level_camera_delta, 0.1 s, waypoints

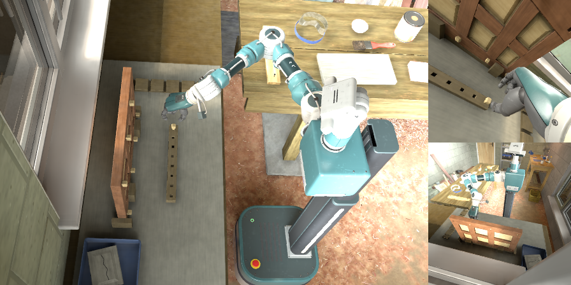R -12 1489 950, -8 100 0, -100 -8 -1, 25, tips 15 19 124, 15 74 125, 6 44 74, -10 40 66, -21 39 60. Base. Camera 1615, 8 86 50, 100 -10 0

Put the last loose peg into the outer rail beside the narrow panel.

R502532503500500492501t500500500i500501500m500500500r500500500l500500500 B500500500
